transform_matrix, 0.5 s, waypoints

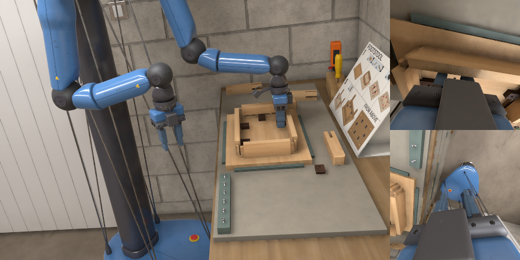R 305 -134 167, 0 0 -100, -50 -87 0, 40. L 460 320 50, 0 0 -100, 49 -87 0, 32. Base. Camera 1050 -967 753, -55 71 -44, 82 56 -13
right matrix: 0.867 -0.499 0.005 0.305 -0.499 -0.867 0.000 -0.134 0.004 -0.003 -1.000 0.167; gripper: 0.040
left matrix: 0.871 0.491 -0.001 0.460 0.491 -0.871 0.000 0.320 -0.001 0.000 -1.000 0.050; gripper: 0.032
base: 0.000 0.000 0.000

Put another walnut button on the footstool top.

left matrix: 0.871 0.491 -0.002 0.460 0.491 -0.871 -0.003 0.321 -0.003 0.002 -1.000 0.070; gripper: 0.052
